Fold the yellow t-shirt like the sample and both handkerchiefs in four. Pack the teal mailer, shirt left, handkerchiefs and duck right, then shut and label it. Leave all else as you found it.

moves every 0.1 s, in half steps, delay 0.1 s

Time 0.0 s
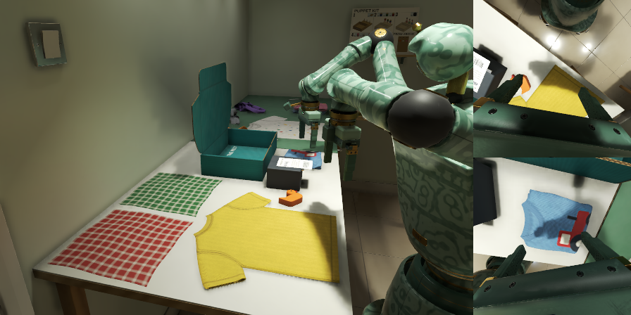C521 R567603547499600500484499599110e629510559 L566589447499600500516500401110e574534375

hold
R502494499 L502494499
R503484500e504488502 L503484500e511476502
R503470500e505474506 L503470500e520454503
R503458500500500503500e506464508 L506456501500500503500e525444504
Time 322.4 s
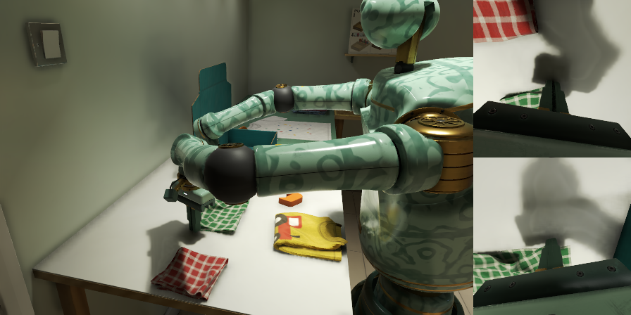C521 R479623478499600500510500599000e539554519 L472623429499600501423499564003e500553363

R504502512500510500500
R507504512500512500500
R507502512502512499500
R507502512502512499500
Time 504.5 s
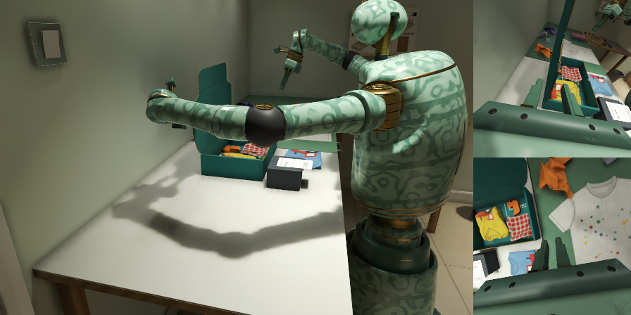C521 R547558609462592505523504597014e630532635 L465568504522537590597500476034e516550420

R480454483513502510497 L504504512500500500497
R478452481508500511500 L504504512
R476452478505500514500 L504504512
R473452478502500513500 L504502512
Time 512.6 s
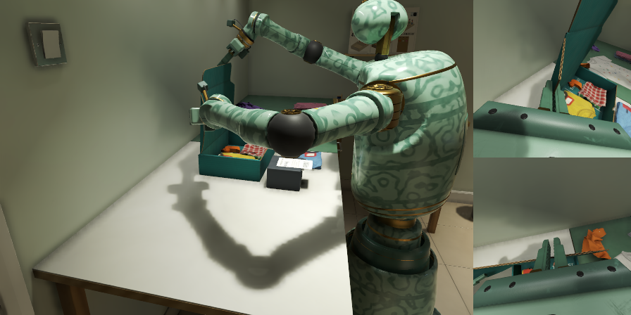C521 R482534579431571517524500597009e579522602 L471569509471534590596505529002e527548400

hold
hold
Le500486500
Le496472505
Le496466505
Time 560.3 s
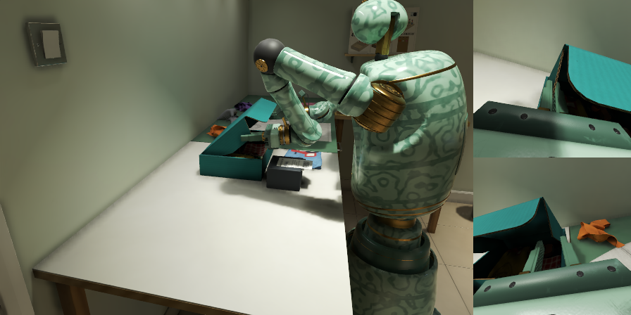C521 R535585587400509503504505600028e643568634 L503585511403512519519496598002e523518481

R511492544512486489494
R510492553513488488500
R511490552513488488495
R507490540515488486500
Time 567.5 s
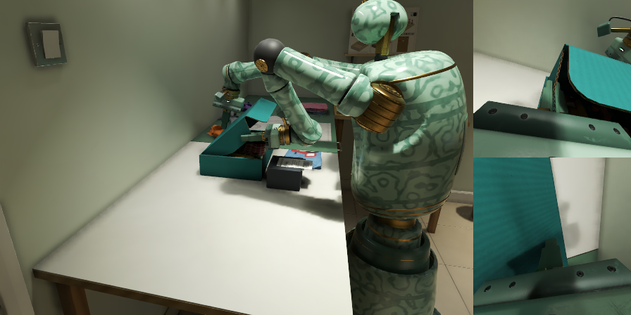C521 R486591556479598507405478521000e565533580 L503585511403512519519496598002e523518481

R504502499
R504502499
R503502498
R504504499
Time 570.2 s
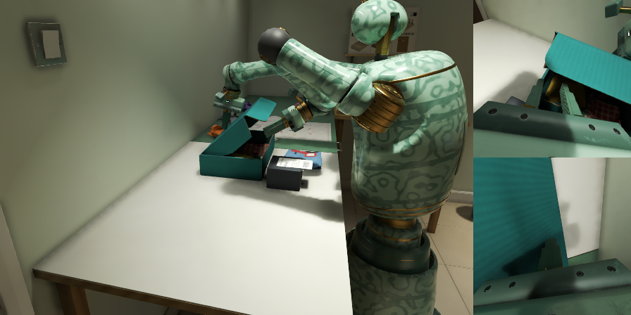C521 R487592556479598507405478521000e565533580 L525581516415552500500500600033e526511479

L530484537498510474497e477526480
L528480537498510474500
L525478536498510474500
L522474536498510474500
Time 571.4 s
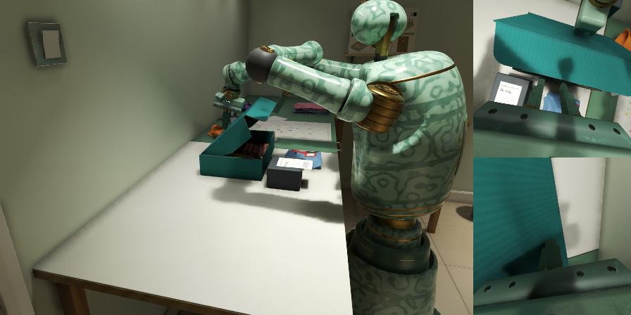C521 R487591556479598507405478521000e565533580 L534567537457590508520501598030e517524472

L498492507501502494500
L500496503500502497500
hold
hold
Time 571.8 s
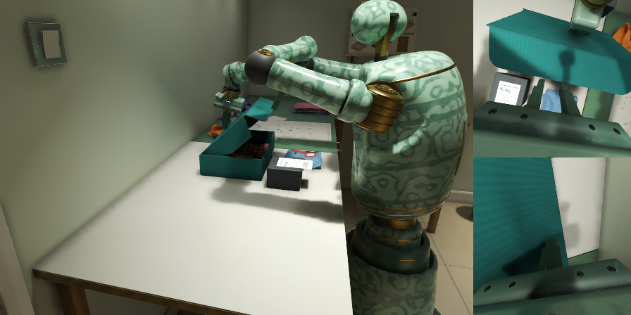C521 R487591556479598507405478521000e565533580 L533566538460591509522500598030e517524472

hold
R502502499499498498500 L490496507
R502502499497498500500 L481496514e498516507
L474508519
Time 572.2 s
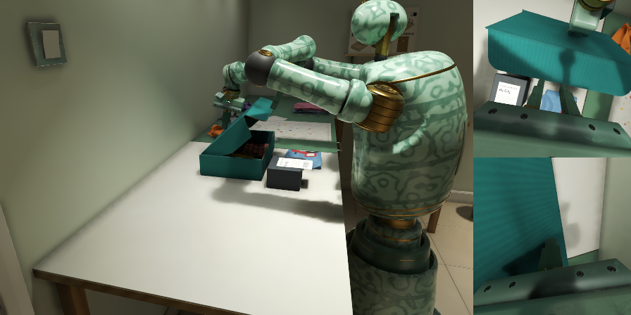C521 R487592556479598505405479521000e565533581 L530566540460591509522500598030e517526472

L474522519
R502502499499500498500 L482528513
R503504500 L495528504
R504504499 L502526499
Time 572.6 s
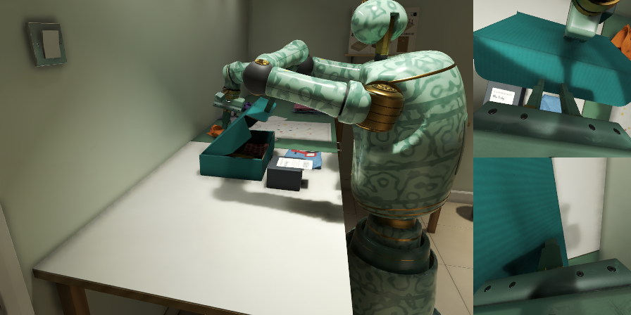C521 R487592556480598505404479521000e565533581 L527571542460591509522500598030e516532474

R504506499 L503526500
R504506499 L502528499
R504506499 L502528499
R504506499 L500528500
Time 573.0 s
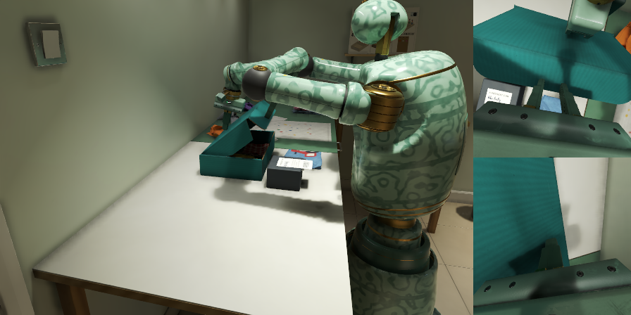C521 R488593556480598505404479521000e565533582 L528577542460591509522500598030e515536474

R504508499 L500528500
R506508498 L500528500
R506508498 L499528498e497530500
R506508498 L497526500
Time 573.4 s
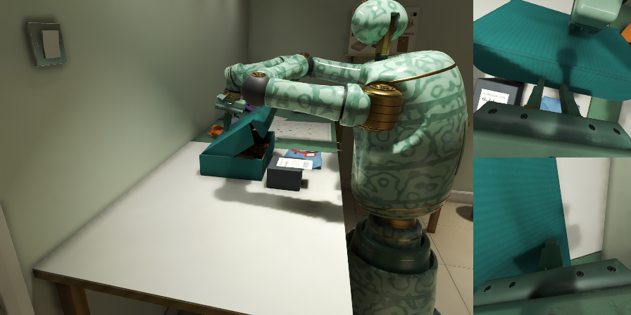C521 R488593556480598505404479521000e566533583 L528582542460591509522500598030e515541474

R506508498 L497526500
R506510498 L497528500
R507510500 L497528500500498500500
R506510498 L497526500
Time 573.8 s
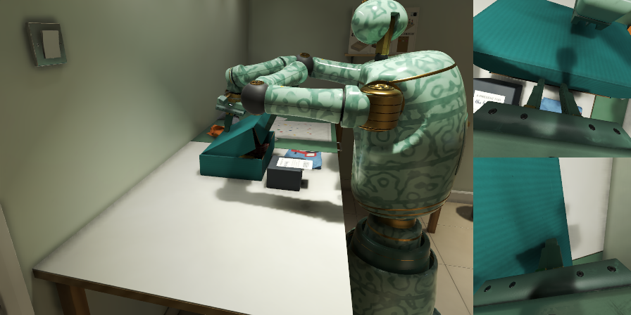C521 R489595556479598505405479521000e566533584 L528588542461591509522500598030e514546474

R506510498 L497522500
R506512498 L500522500
R506512498 L500520500
R504510499 L498512501
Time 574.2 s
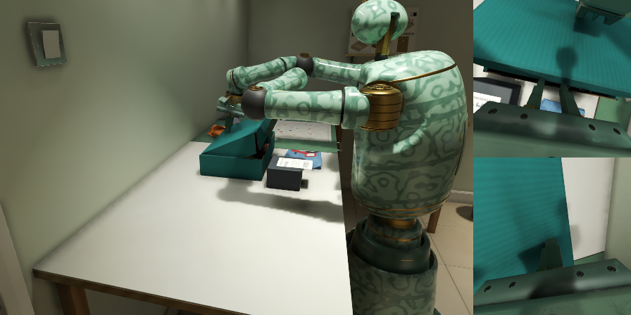C521 R490596555479598505405479521000e566534584 L528593542461591509521500598030e515550474

hold
L497500500
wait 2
R504506499 L497504500501500502500
R506506501 L497508500
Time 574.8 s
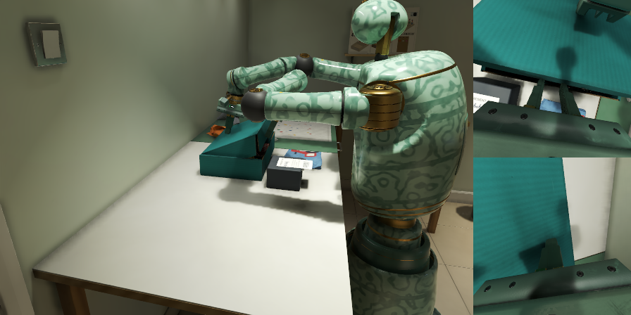C521 R490596555479598505405479521000e566534584 L528594542460591509522500598030e514551474

R506508501 L497510500
R506508501 L497510500
R506508501 L500510500
R506508501 L498510501
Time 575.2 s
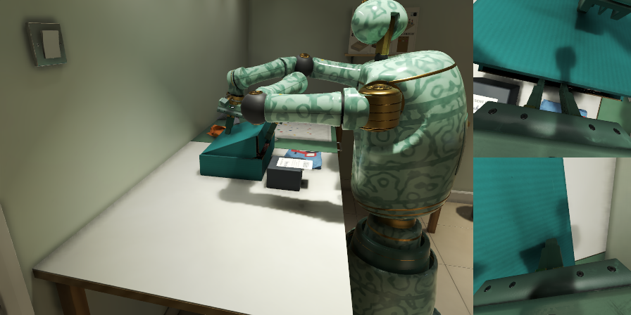C521 R490597555479598505405479521000e566534585 L528596542460591509522500598030e515552474

R506508501 L498510501
R506510501 L500510500
R506510501 L500510500e502516499
R506508501 L500510500
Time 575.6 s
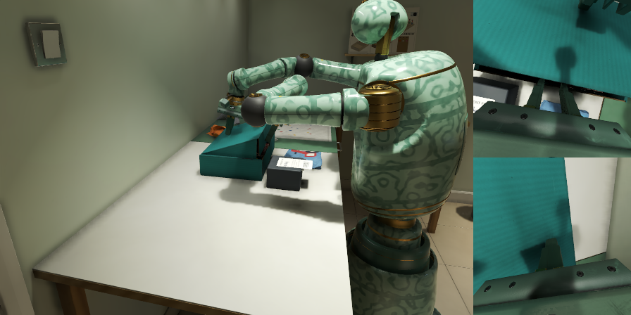C521 R490598555479598505405479521000e566534585 L529598542460591509522500598030e515555474

R506508501 L500510500
R506508501 L500508500
hold
hold
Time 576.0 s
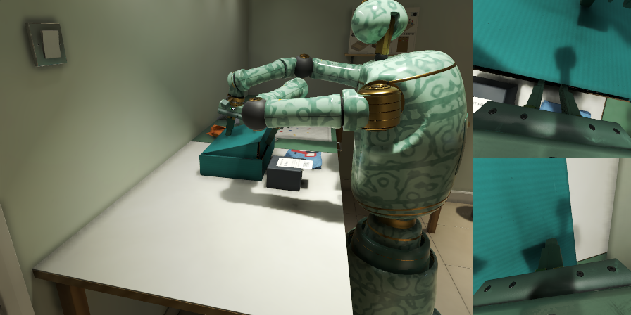C521 R491598555479598505405479521000e566534585 L529601541460591509522500598030e515557474

hold
R506506501500500497500 L498500501
R508508501499500496500 L502502499
L506502498
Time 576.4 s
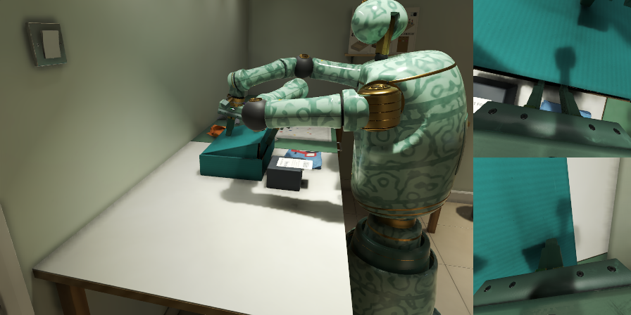C521 R491599555480598504404479521000e566535585 L530601541460591509522500598030e515557474

R506508501 L510498497
L514494495
L514490492
R503506500 L515482486
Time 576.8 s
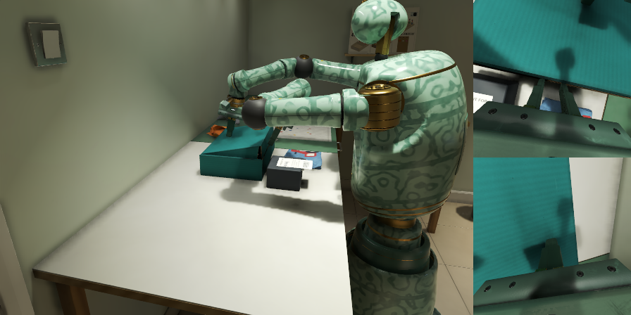C521 R491599555480598504404480521000e566535586 L532600540460591509521500598030e515555474

R503508500 L511474482
R503510500 L504468475
R503512500 L494468469
R503510500 L485470466
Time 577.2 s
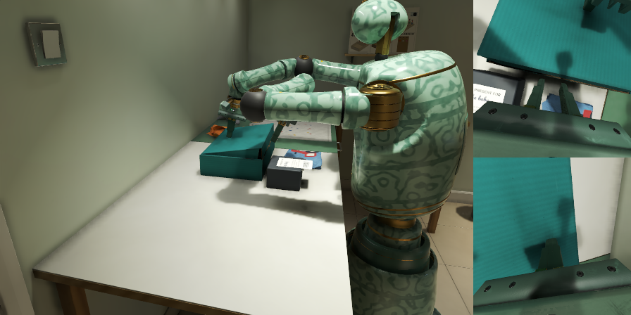C521 R492600555481598504404480521000e566536585 L533594535460591509522499598030e513548471

R503510500 L482476469
R503510500 L488486481
L497494492
Le499504498
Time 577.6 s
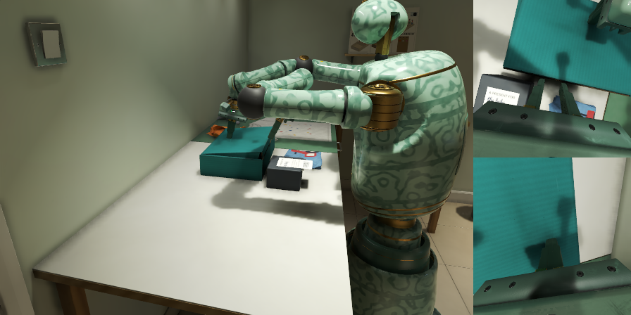C521 R492601555481598504404480521000e566536586 L530591531460591509522499598030e512546466

R503504500
hold
L497498502
L478498504
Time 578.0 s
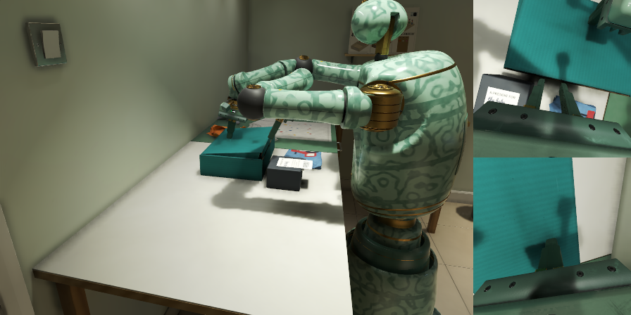C521 R492601555481598504404480521000e566536586 L530591531460591509521500598030e512546466

L459500506
L452512506
L458522507
L474518505
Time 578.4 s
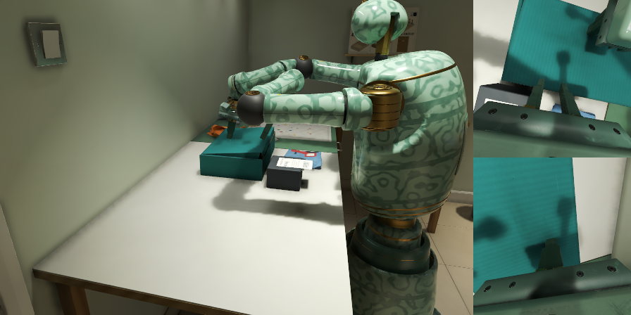C521 R492601555481598504404480521000e566536586 L521593532460591509521500598030e512552463

hold
L500500500
hold
hold
L502504499
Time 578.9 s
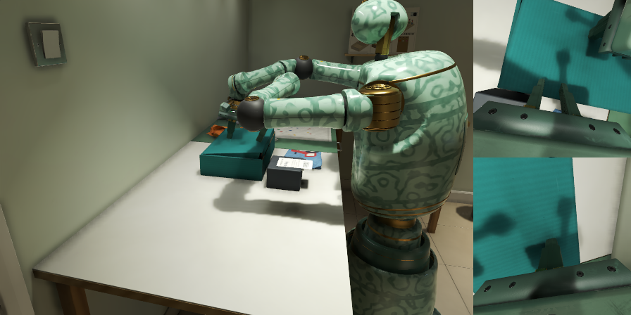C521 R492601555481598504404480521000e566536586 L520594532460591509521500598030e512554462

L503508498
L503510498e500518497
L502510499
L501512502
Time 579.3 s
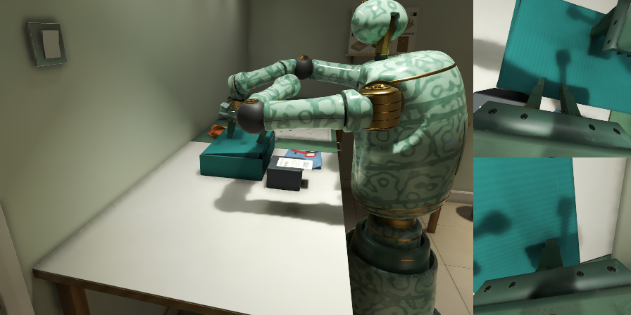C521 R492601555481598504404480521000e566536586 L520597532460591509521500598030e512556462

L501510502
L502512499
L502512499
L502512499
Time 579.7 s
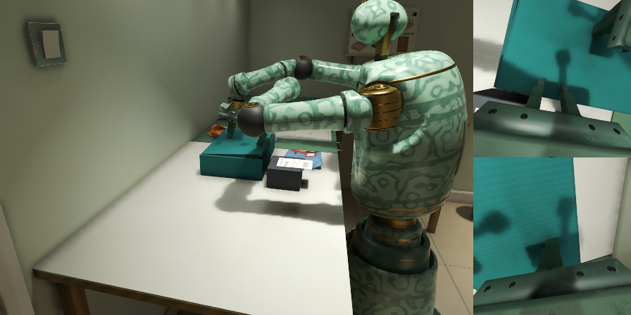C521 R492602555481598504404480521000e566536586 L520599532460591509521500598030e512558462

L500510500
L500510500
L500510500
L500508500
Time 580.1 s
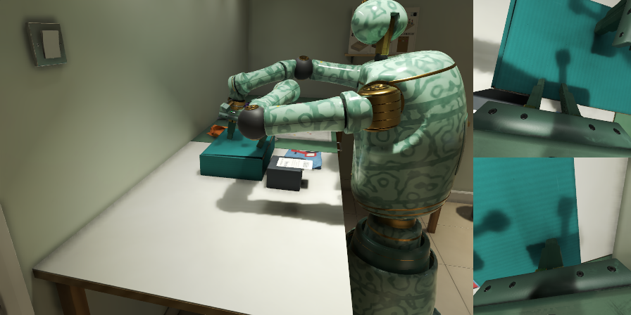C521 R492602555481598504404480521000e566536586 L520601532460591509521500598030e512560462

L500508500
L500510500
L500510500
L500496500
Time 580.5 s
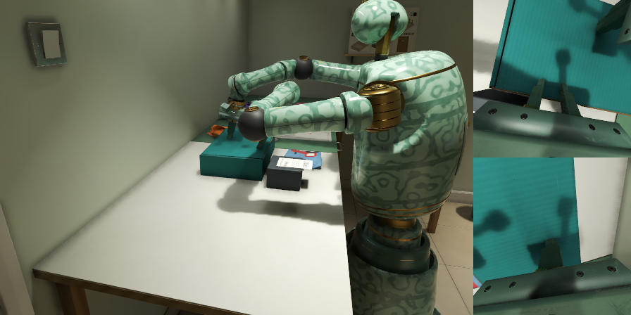C521 R492602555481598504404481521000e566536586 L520602532460591509521500598030e513561462

hold
hold
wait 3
R502494499501500502500 L502494499
R502490499501500504500 L502490499
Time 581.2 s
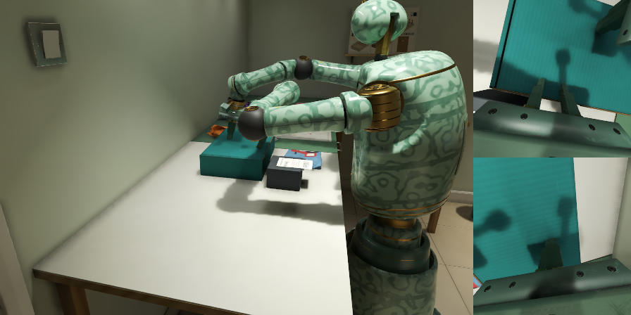C521 R492601555481598504404480521000e566536586 L520601532460591509521500598030e512560462

R503480500502502509500 L500482497500502500500
R504474499501502512500 L500476497
R508468497505502516500 L496470495500504500500
R512468496506502521514 L494466492
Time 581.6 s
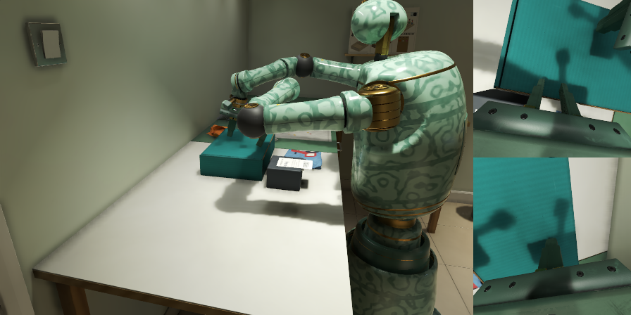C521 R492597555474596506406474522000e569531589 L520597532460591510523500597030e512556461

R518470491506502528507 L489462486
R520474487507502530500e526452521 L487464482500500497500
R514482489504500519500e519440496 L490476487
R506492495e511436472 Le498496491
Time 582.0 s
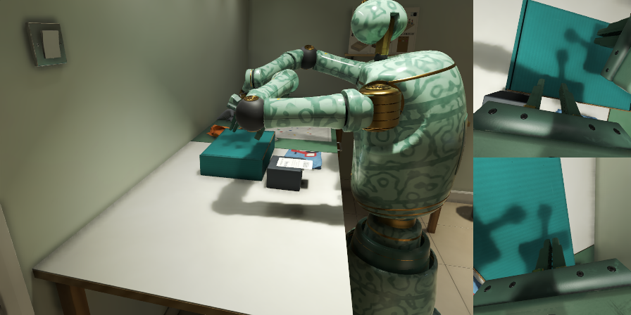C521 R496591553456589511413455521004e573521592 L517590529461592510524499597030e511552457

R503498500500500500500e509434456
R501498502e509438448
R501494502e511442444
Re510450440
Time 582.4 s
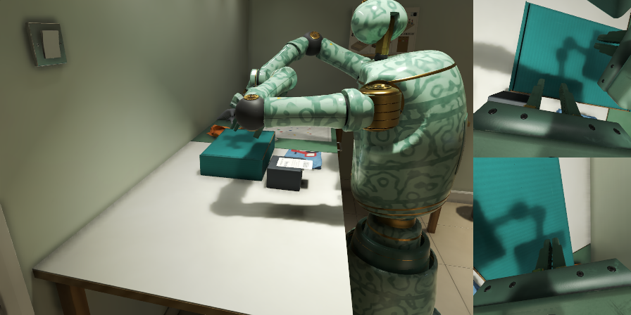C521 R496591553455589511414454521004e575508582 L517590529462592510524499597030e511552457

R500496503e509458438
R502494499501502504505e512460436 L499496498
R512484489503502518500e523450430 L489484486
R526480481506500525500e532446423 L482476479499500498500
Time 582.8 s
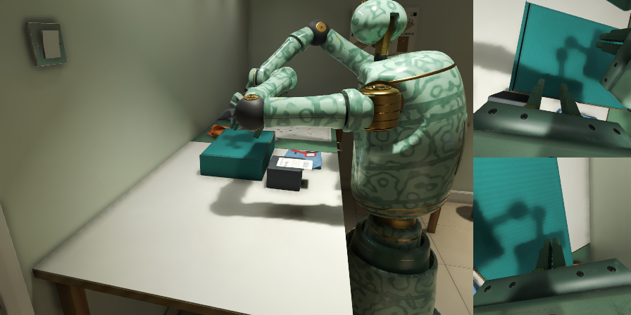C521 R496591552453588512415452521008e578499568 L517589528462592510524499597030e511551456

R521486484505500516500e523466448 L488482484e498458477
R511496494502500506500e508490481 Le501430484
R501500502e502500499 Le504416489
Re500500503 Le510414493
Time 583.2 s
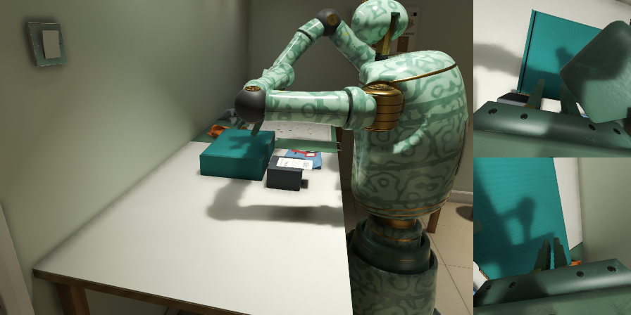C521 R500589550444582514420443519008e581494561 L514587526462592510524500597030e511539452

Le515414496
Le521412502
Re501500502 L502500499e526412505
Le534410509
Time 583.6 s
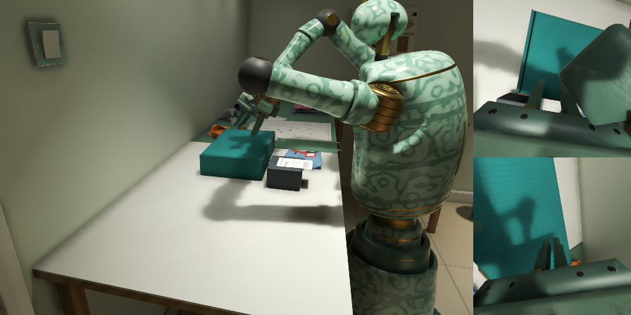C521 R500589550444582514420443519008e581495562 L514587526462592510524500597030e515520453

L503498498e539416516
R506496495502500506503 L497492492e538428507
R519492486504500519500 L483480480500500497500e517468480
R529490476509500528503e520480457 L470474470499500496500e499498456
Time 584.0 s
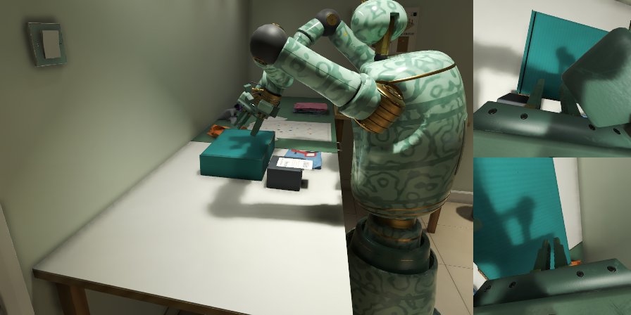C521 R500589549442580515422440519011e582493558 L513586525462592510524500597030e521507453

R532492469510500533500e512490479 L464472469e494506455
R530494467508498534503e496504505 L462476473499498498500
R529492468508498537500e486514515 L465478476499498496500
R526494468508498537504e477524502 L465480476498500494500
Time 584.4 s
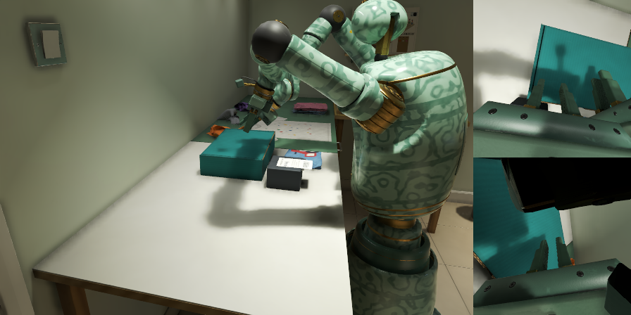C521 R508587543423561519441421514017e582493557 L505580518464593510524499597030e521508443

R524494465508500537500e473530488 L463480478498500494500
R525496466509500536503e470536477 L463482480499500496500
R524500469508500531500e471540472 L465486484499500496500
R521498472507500530500e472540473 L469488486
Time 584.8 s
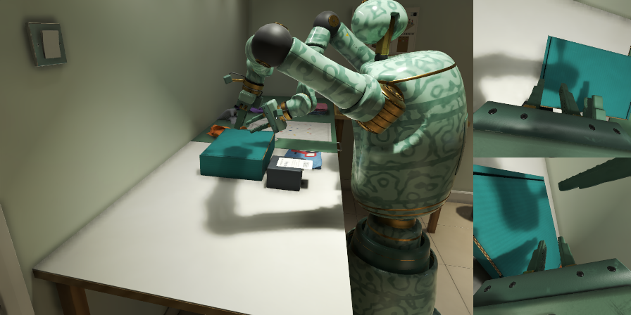C521 R512586536411541521460409509024e577499553 L498576514468594509524499597030e520510438

R518498477506500525500e476538478 L473490488499500498500
R514498482506500518500e481532484 L480492490499500498500
R509500488504500512500e485524494 L486496495
R505500494e490516500 L493498498
